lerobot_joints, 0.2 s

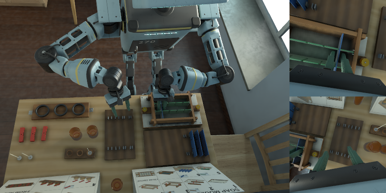R joints 97 63 -72 131 -112 80 47, 462 -235 961, 40 15 -91, 35 -94 0, 60. L joints 92 15 -90 115 -137 95 92, 430 -6 856, 42 -4 -91, -9 -100 0, 20. Torso joints 425. Base. Camera 861 -299 1914, -43 18 -88, 18 98 11
{"right_j1.pos": 97.2, "right_j2.pos": 62.5, "right_j3.pos": -71.7, "right_j4.pos": 130.7, "right_j5.pos": -112.3, "right_j6.pos": 79.7, "right_j7.pos": 47.0, "right_grip.pos": 55, "left_j1.pos": 92.5, "left_j2.pos": 15.3, "left_j3.pos": -89.6, "left_j4.pos": 114.8, "left_j5.pos": -136.5, "left_j6.pos": 94.9, "left_j7.pos": 91.5, "left_grip.pos": 19, "t1.pos": 425.1, "forward.pos": 0.0, "left.pos": 0.0, "turn_left.pos": 0.0}

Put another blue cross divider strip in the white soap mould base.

{"right_j1.pos": 97.1, "right_j2.pos": 62.5, "right_j3.pos": -71.7, "right_j4.pos": 130.8, "right_j5.pos": -112.4, "right_j6.pos": 79.7, "right_j7.pos": 47.0, "right_grip.pos": 55, "left_j1.pos": 93.6, "left_j2.pos": 15.1, "left_j3.pos": -88.0, "left_j4.pos": 117.8, "left_j5.pos": -134.5, "left_j6.pos": 98.1, "left_j7.pos": 92.8, "left_grip.pos": 19, "t1.pos": 425.1, "forward.pos": 0.0, "left.pos": -0.1, "turn_left.pos": 0.0}
